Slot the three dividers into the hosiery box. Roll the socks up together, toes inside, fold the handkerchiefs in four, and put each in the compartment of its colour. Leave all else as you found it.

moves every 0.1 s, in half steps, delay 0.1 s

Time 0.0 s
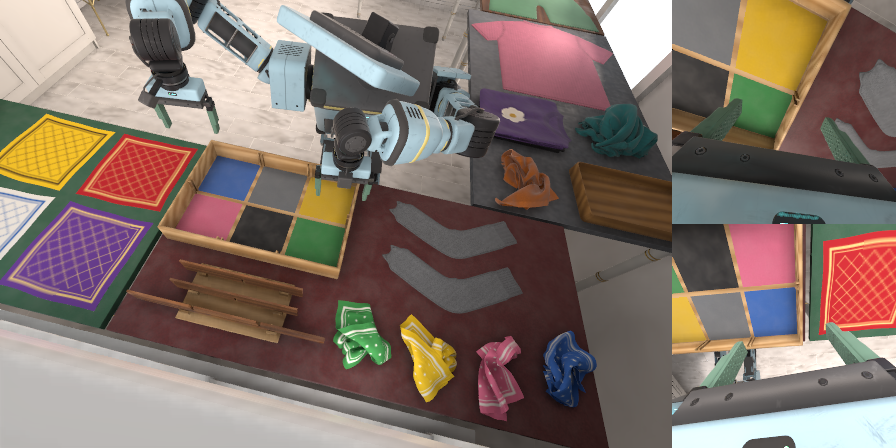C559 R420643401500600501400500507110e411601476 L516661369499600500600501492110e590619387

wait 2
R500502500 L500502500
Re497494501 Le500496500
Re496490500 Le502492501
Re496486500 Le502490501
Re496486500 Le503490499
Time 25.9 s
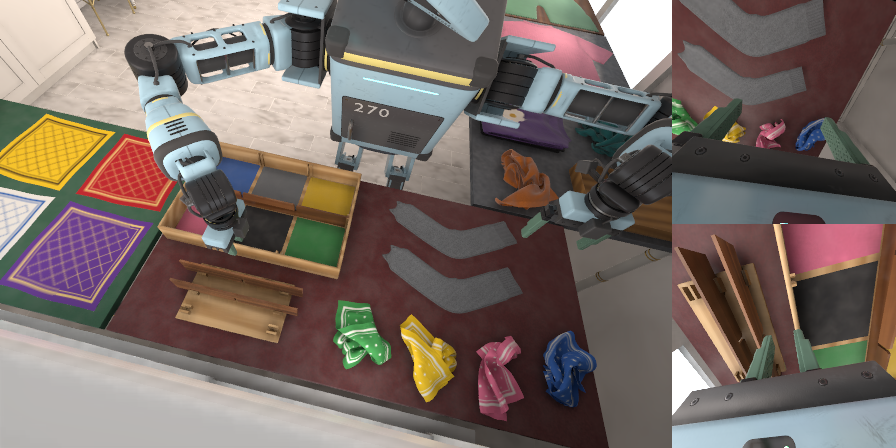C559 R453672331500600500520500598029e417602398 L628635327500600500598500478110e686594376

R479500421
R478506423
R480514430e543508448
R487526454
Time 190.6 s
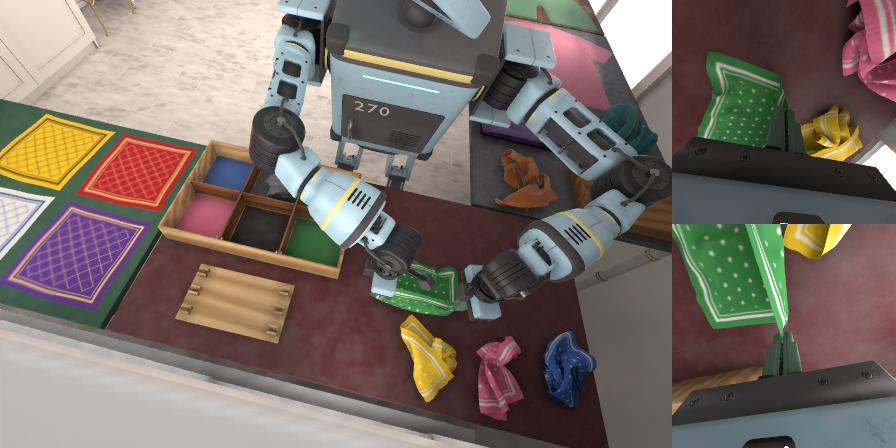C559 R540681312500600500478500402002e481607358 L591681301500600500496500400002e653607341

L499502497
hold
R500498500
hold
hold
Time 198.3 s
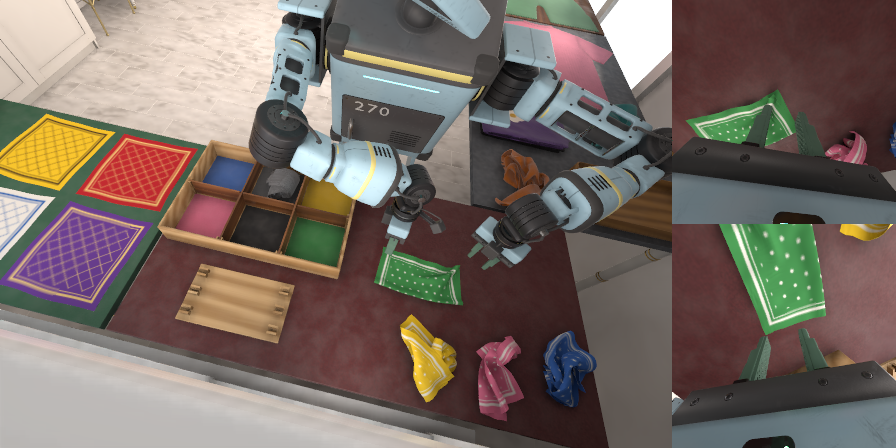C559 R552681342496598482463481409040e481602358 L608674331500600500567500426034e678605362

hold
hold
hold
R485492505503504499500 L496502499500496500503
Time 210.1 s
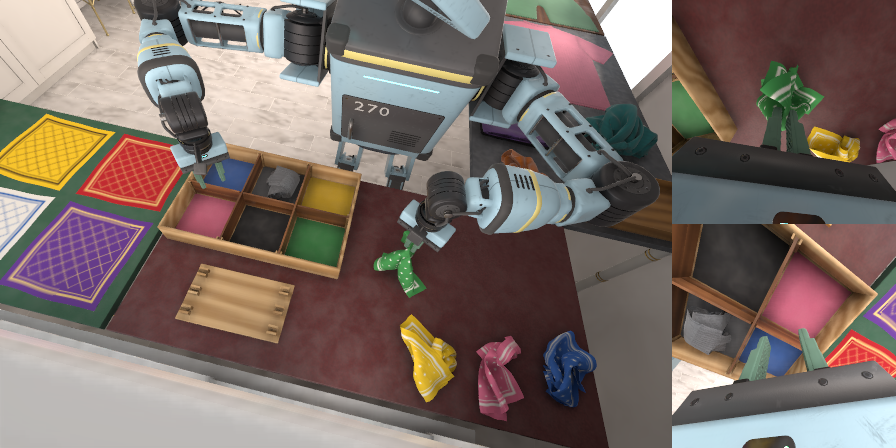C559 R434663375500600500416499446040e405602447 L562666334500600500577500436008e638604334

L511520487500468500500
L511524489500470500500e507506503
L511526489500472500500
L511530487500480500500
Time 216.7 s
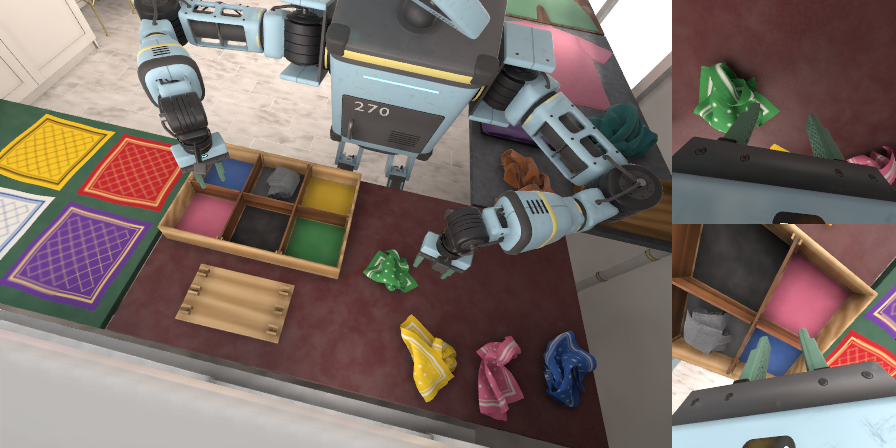C559 R434663375500600500416499446040e405602447 L579681327500600500590500455063e653611341

L548480508498532499500
L548480508500532500492
L548482510501532498500
L546480509501532498496
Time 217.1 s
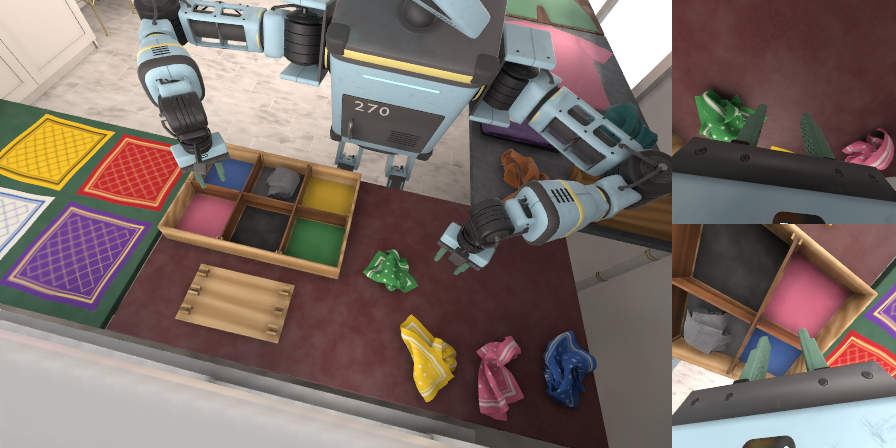C559 R434663375500600500416499446040e405602447 L589677329500600499576500435046e663607347

L538484506500526500500
L526488504500518500500
L514494503500510500500
hold
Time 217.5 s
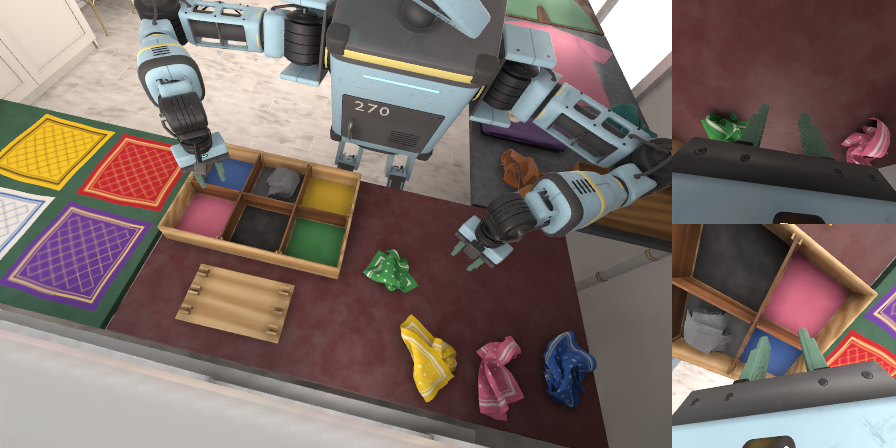C559 R434663375500600500416499446040e405602447 L598674331500600499562500421042e670605353

hold
hold
L491504496500506500500
L481508495500514500500
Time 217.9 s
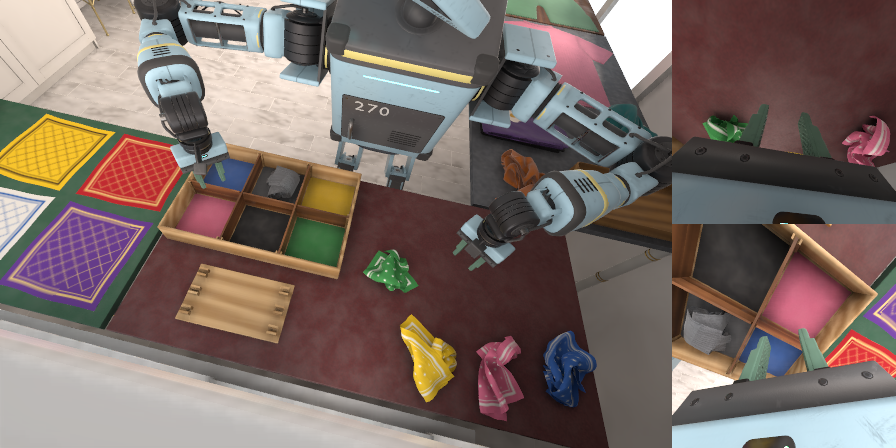C559 R434663375500600500416499446040e405602447 L597674330500600499559500419042e670605353

L471510493501522498500
L463512490501528498500
L459514489500530500500
L459516489500532500500e462500470
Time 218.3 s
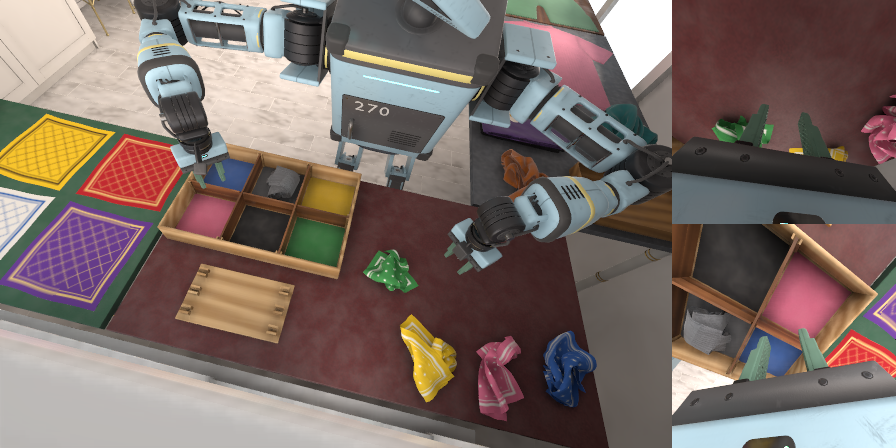C559 R434663375500600500416499446040e405602447 L591676329500600500545500411042e665606349

L459514489500532500500
L459514489500530500500
L459516489500530500500
L459514489500532500500
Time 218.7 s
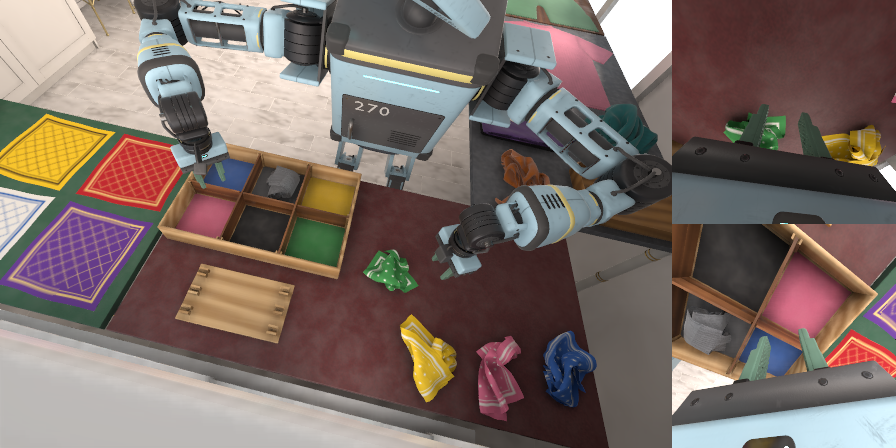C559 R434663375500600500416499446040e405602447 L582679326500600500523500403042e657607343

L459514489500532500500
L459514489500530500497
L459514489500530500500
L461514489500530500500
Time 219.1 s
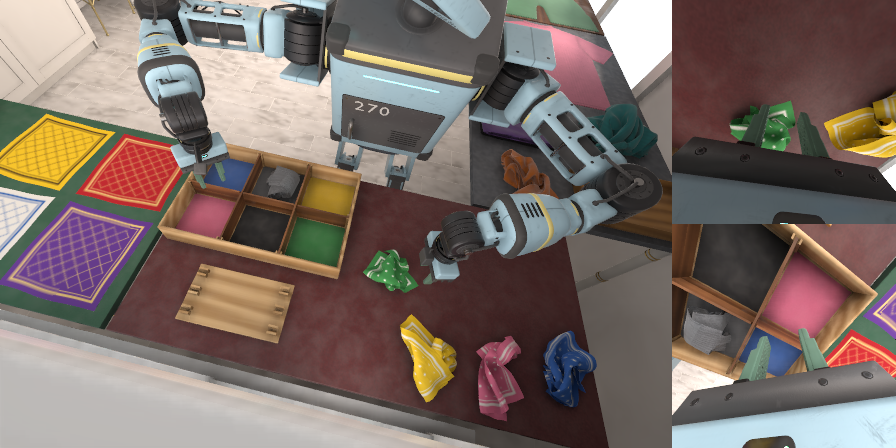C559 R434663375500600500416499446040e405602447 L572683323501600500496500400039e645609337

L469512492500524500500
L479508494500516500500
L489504496500510500500
hold
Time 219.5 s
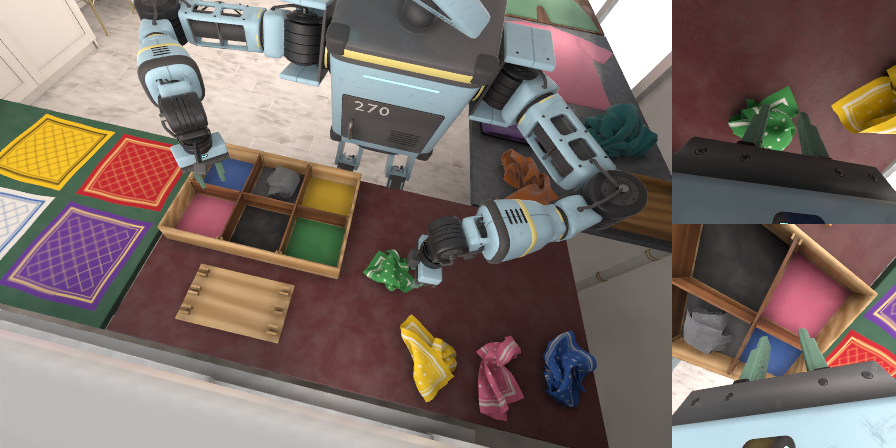C559 R434663375500600500416499446040e405602447 L567685322501600501482501402039e640610335

hold
L509520504499500502495e507504503
L516542504e513514505
L512552502497500501500e507522505
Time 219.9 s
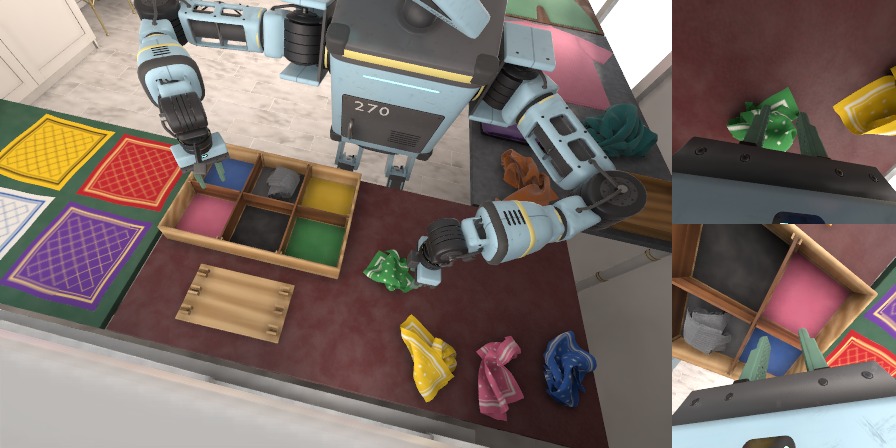C559 R434663375500600500416499446040e405602447 L568688322500600500482500402034e641611335

L506548500
L502528501
L500510500
hold
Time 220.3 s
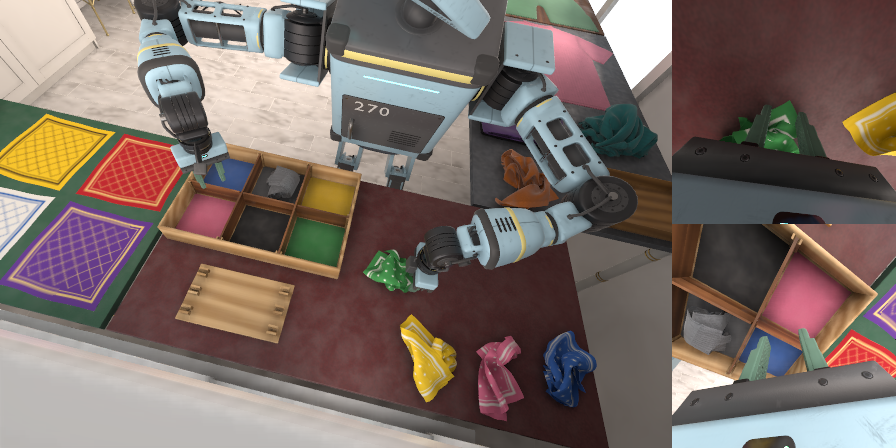C559 R434663375500600500416499446040e405602447 L569696322500600499482499402034e641615336

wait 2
L500502500
L500504500
L500506500
L500506500
L500506500
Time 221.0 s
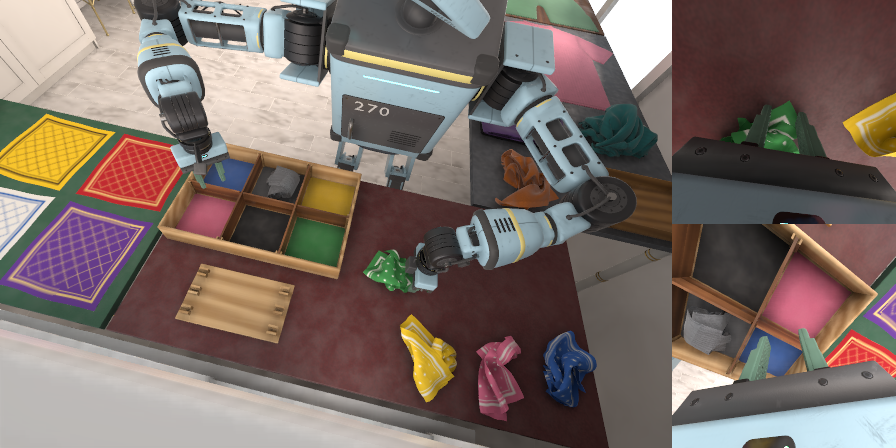C559 R434663375500600500416499446040e405602447 L569697322500600499482499402034e641616336

L500506500
L500508500500500500497
L500506500500500500492
L500506500
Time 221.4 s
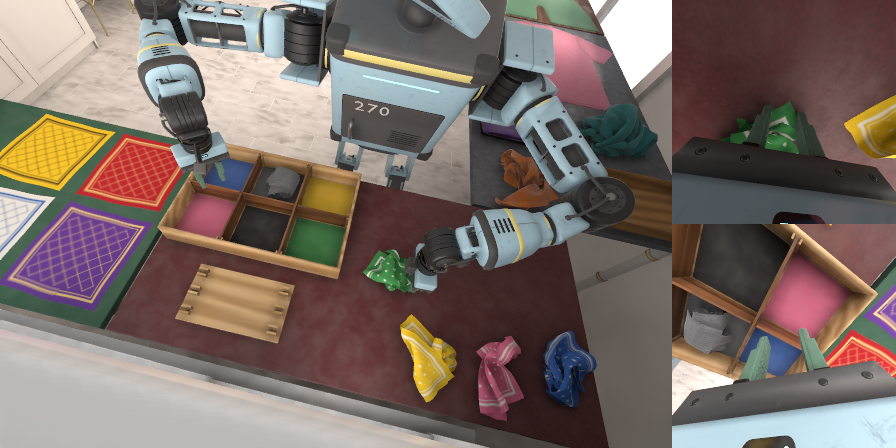C559 R434663375500600500416499446040e405602447 L569697322500600500482500402032e641616336

L501506498500500500495
L501504498
L501504498498500499494
hold
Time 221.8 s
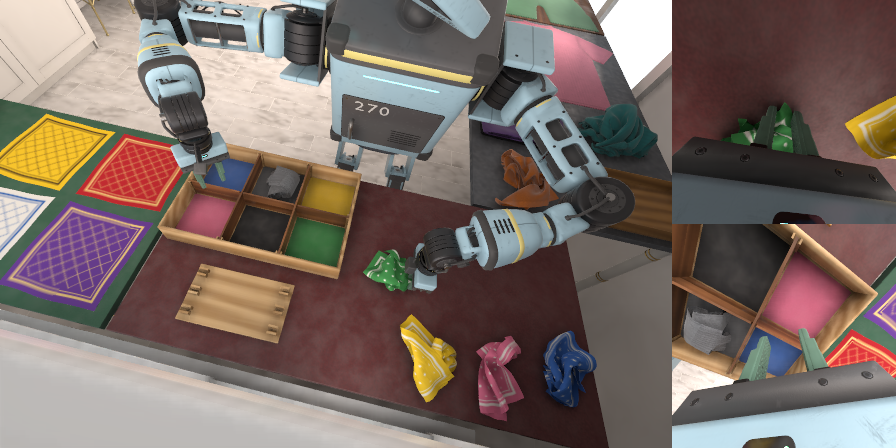C559 R434663375500600500416499446040e405602447 L569697323500600500482500402022e641616336

L500504500500500500494
hold
L501506498500500500497
hold
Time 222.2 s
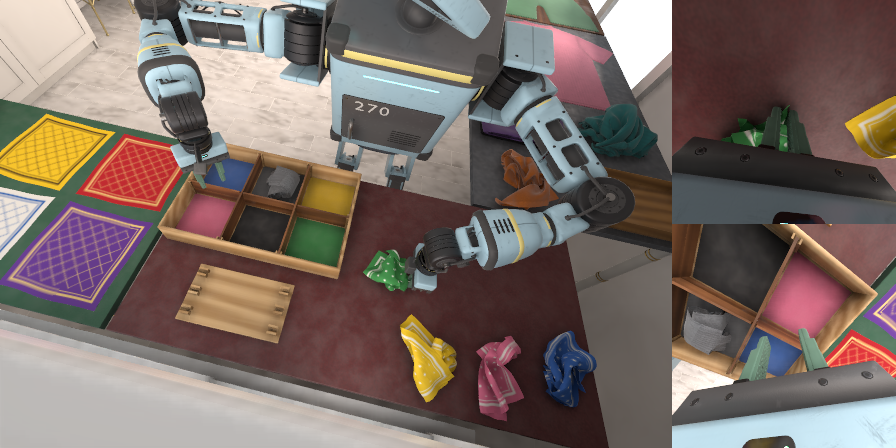C559 R434663375500600500416499446040e405602447 L569697323500600500482500402011e641616336

L502504501500500500495
hold
L501506498
hold
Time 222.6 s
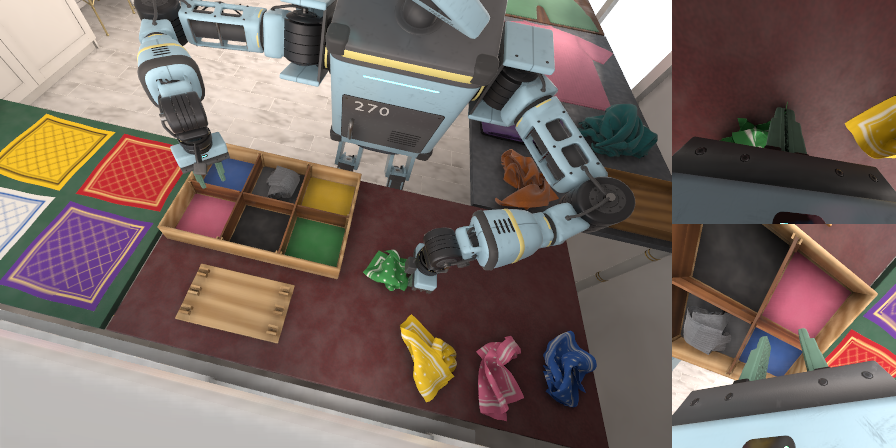C559 R434663375500600500416499446040e405602447 L569697323499600500482500402002e641616336

hold
hold
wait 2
R519500495 L503496499
R541502488500502500500 L504488500498498499500
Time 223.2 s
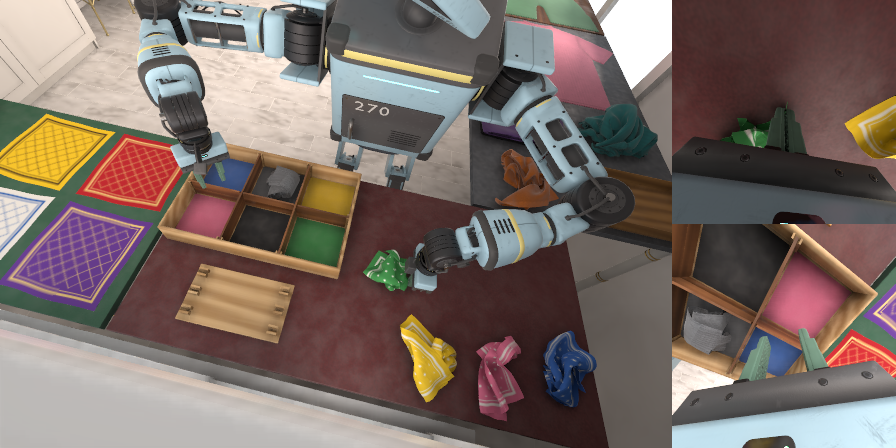C559 R434663375500600500416499446040e405602447 L569697323499600500482500402002e641616336

R563502481500504500500 L510484502500496500500
R580502477501506498500 L516486504500492500500
R588502476501506498500 L518490503500488500500
R588504476500506500500 L516494504500486500500
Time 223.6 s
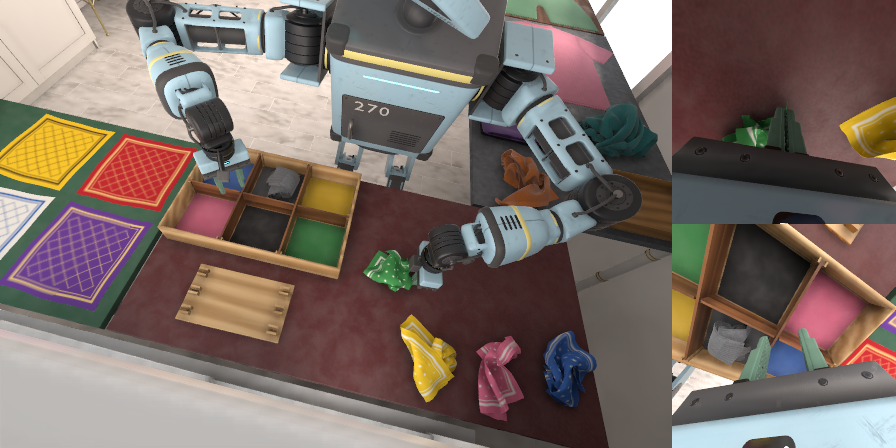C559 R449663371500600500414500449040e405600436 L572694323500600499486499401002e643615336

R590504477500506500500e514482413 L516498504500486500500
R588504476501506498500e522480410 L516498504500484500500
R588502476501506498500 L518498505500484500500
R588502476 L518498503500484500500
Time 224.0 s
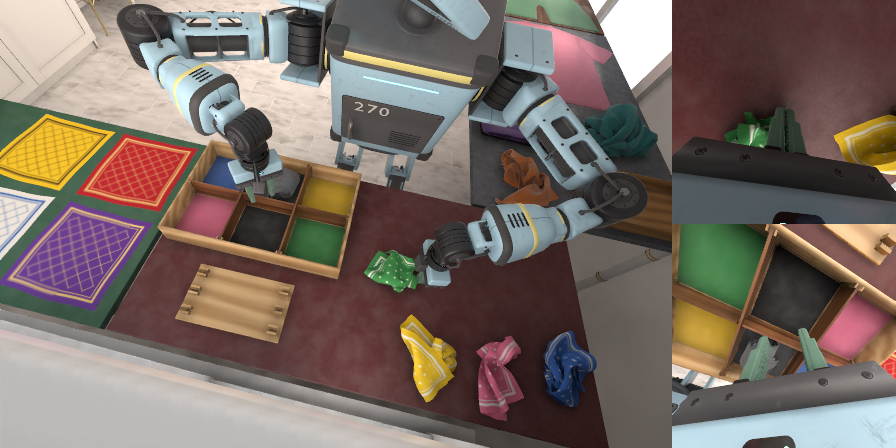C559 R468664366500600500412500453040e409596417 L575693324500600499498499400002e647614338

R588502476500504500500 L518496503500484500500
R590502477501506498500 L520498503500484500500
R590502479499506497500e556494416 L522498504500484500500
R588504478499506497500e561492420 L521498506500484500500
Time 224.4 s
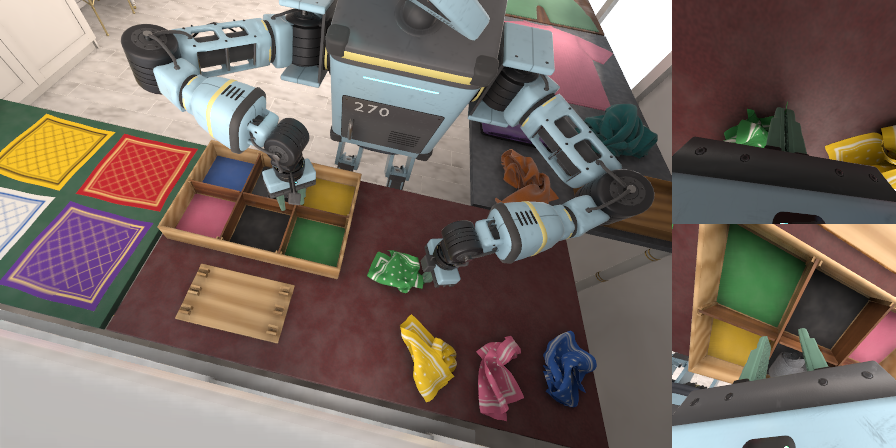C559 R490665360500600500410500457040e421595392 L580692325500600499511499401002e652614341

R588504478500506500500 L521498506500484500500
R588504476500506500500 L519500505503484499500
R588508476501506498500 L520498503500484500500
R585514475501504498500 L520498503500484500500
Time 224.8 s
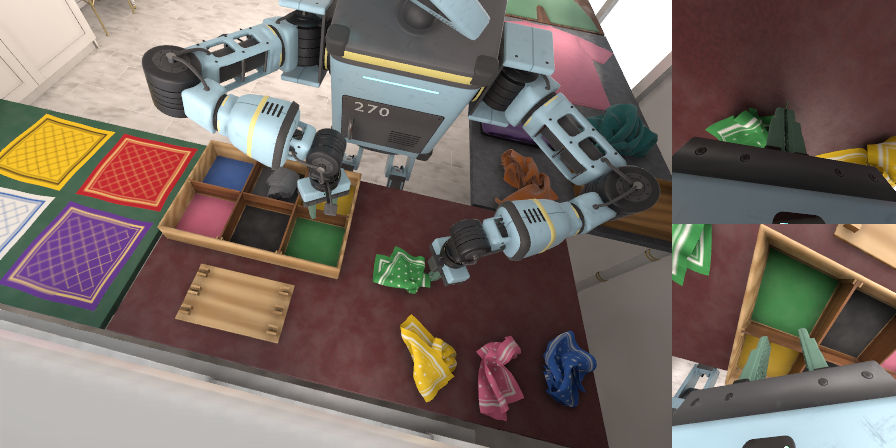C559 R507666356499600500408500461040e433595379 L584692326500600500522500402002e655614342

R583522474501504498500 L520498503500484500500
R580528471e576516452 L520498503500484500500e515492510
R580532471498504499500e579516457 L521500506500484500500
R580532471498504499500e578520464 L521498506500484500500
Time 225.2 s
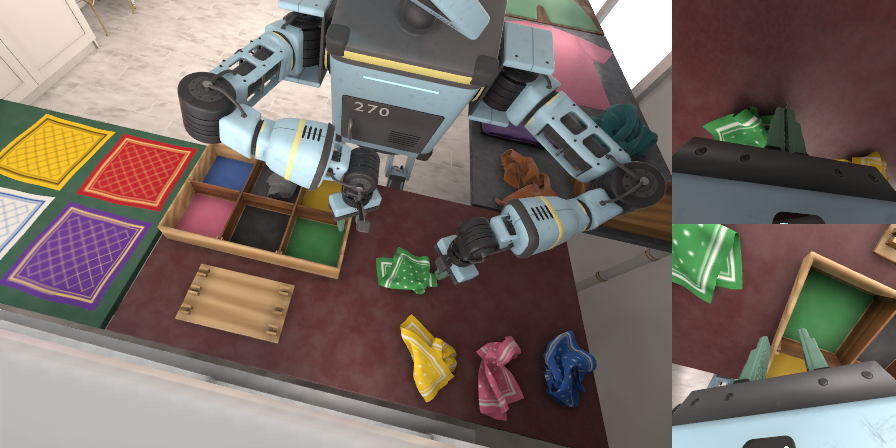C559 R525671350500600501407500464040e449598367 L588692326500600499533499406002e659613345

R579532473 L519498505500484500500
R575530471500502500500 L518498503500486500500
R562526477500504500500 L516500502500488500500
R544516485 L512498502500490500500
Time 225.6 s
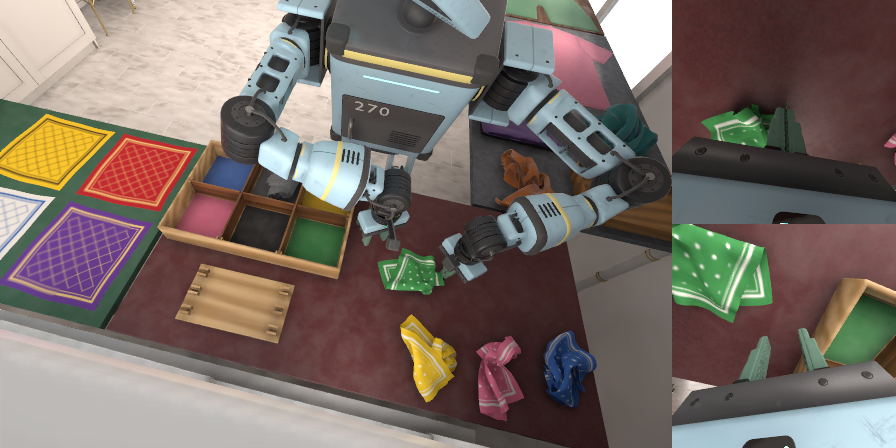C559 R542678344499600501406500466040e467604360 L593691328500600499544499410002e663613347

R523508492 L506498502
hold
hold
hold
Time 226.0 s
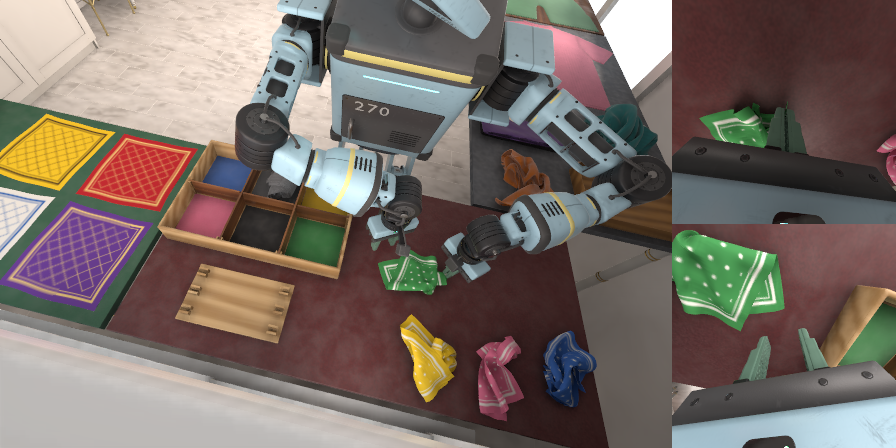C559 R546679342500600500406500467040e473606359 L594691328500600499547499411002e664612349

hold
R503504499500494500500
R504508495500486500500
R507512492500478500500
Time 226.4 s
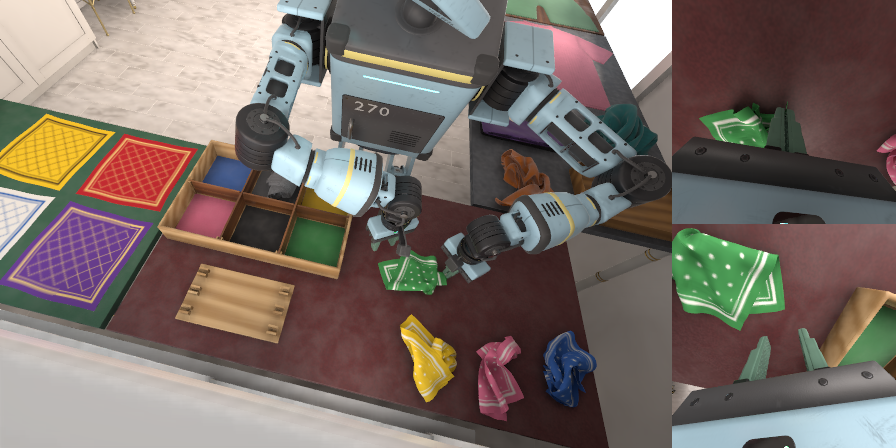C559 R546680342500600500407500464040e473606359 L594691328500600499546499411002e664612349

R509514488498472499497
R509518488498470499500
R509518488500470500500e513506499
R509516488500468500500e516504498
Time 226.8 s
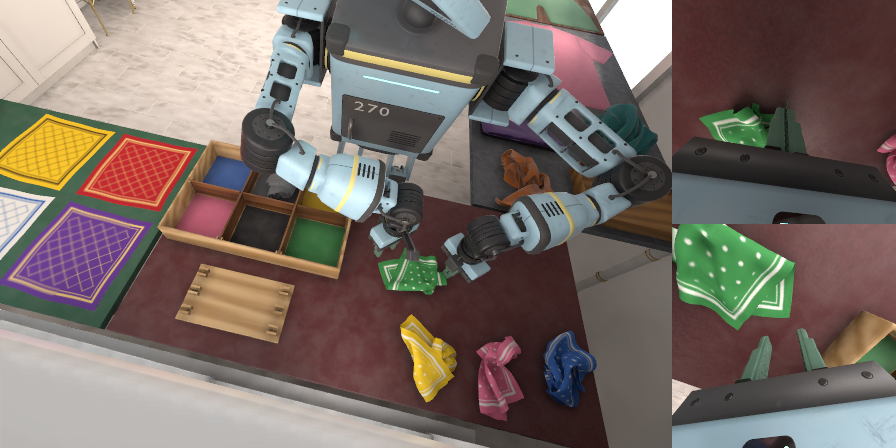C559 R548683340500600500417500445037e475608358 L594691328500600499546499411002e664612349

R509516488500468500500e513506499
R509518488500470500500
R509516488498470499497
R508516490498470499500
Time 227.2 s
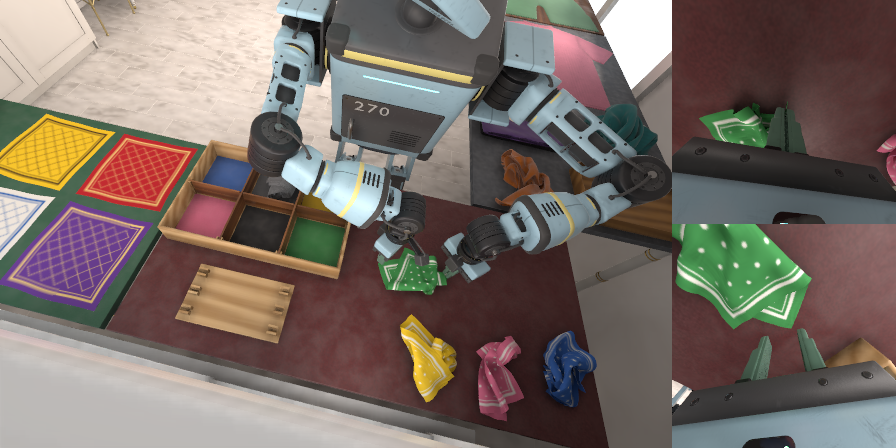C559 R550687337500600500432500427037e479610358 L594691328500600499546499411002e664612349

R508518490500470500500
R507526492500476500500
R507534494500486500500
R501532496500494500500
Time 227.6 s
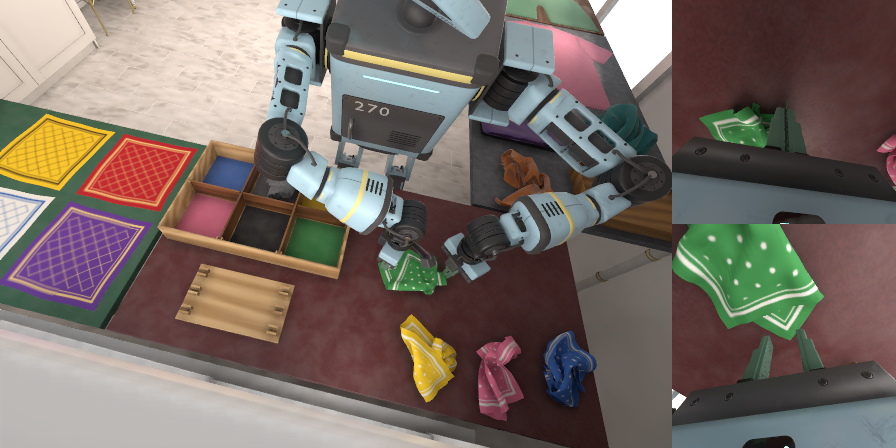C559 R552692335500600500448500415034e481613358 L594691328500600499546499411002e664612349

R501526498
hold
R500504500
R500500500
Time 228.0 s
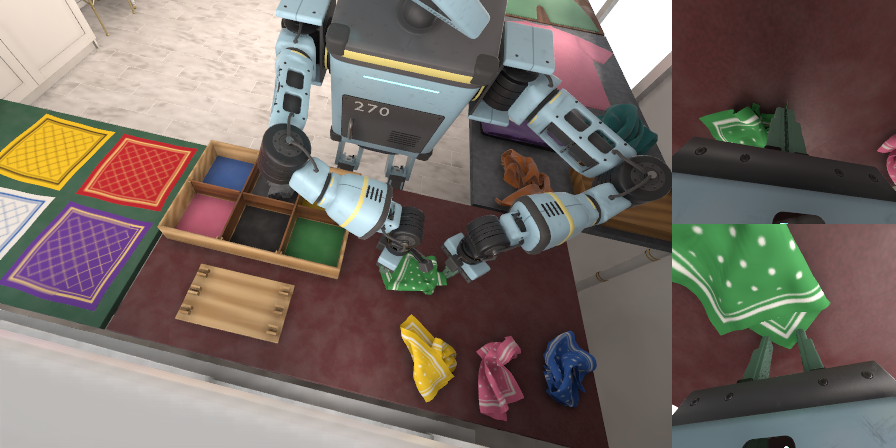C559 R552696335500600500449500414034e483617359 L594691328500600499546499411002e664612349

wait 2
R500502500
R500504500
R500504500
R500504500
